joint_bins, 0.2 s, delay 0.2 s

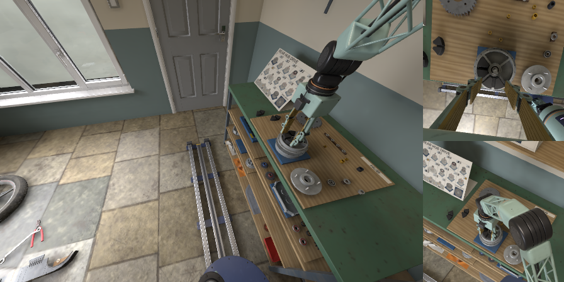R joints -36 29 109 0 42 60, 597 415 143, 0 0 -100, -40 -92 0, 71. Torso joints 42. Camera 25 272 647, 38 52 -77, 81 -59 0

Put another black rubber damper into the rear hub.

128 128 128 128 128 128 95 128
